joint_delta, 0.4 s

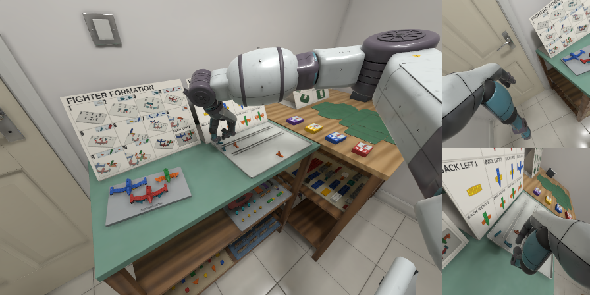R joints 147 55 -116 107 77 -100 134, 729 -369 69, 0 11 -99, 9 -99 -11, 0, tips 24 44 134, 27 73 135, 8 54 93. L joints 118 86 -52 137 82 -87 51, 541 346 243, 0 0 -100, -100 0 0, 119, tips 22 14 152, 30 -130 154, 6 -130 154. Torso joints 283. Base. Head -34 36. Camera 250 -48 448, 68 -45 -58, -55 -83 0

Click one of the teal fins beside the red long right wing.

R473499498462529485587500t500500500i500499500m500500500 L500501500500500501499500 B500500500 E501500
